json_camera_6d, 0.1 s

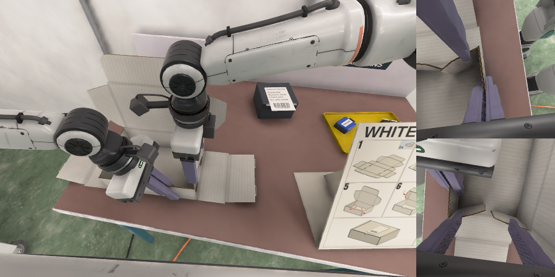R -31 56 471, 0 59 81, 12 -80 58, 89. L -88 140 478, 42 58 70, -13 80 -59, 3. Head 3 53. Camera 494, 0 -60 -80
{"right": {"position": [-0.031, 0.056, 0.471], "rotation": [-0.992, -0.098, 0.074, 0.123, -0.804, 0.581], "gripper": 0.089}, "left": {"position": [-0.088, 0.140, 0.478], "rotation": [0.900, -0.158, -0.407, -0.126, 0.798, -0.589], "gripper": 0.003}, "head": [0.051, 0.930]}

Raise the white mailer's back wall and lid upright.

{"right": {"position": [-0.031, 0.062, 0.478], "rotation": [-0.992, -0.099, 0.077, 0.126, -0.795, 0.593], "gripper": 0.090}, "left": {"position": [-0.087, 0.144, 0.485], "rotation": [0.900, -0.160, -0.406, -0.129, 0.793, -0.596], "gripper": 0.027}, "head": [0.049, 0.930]}
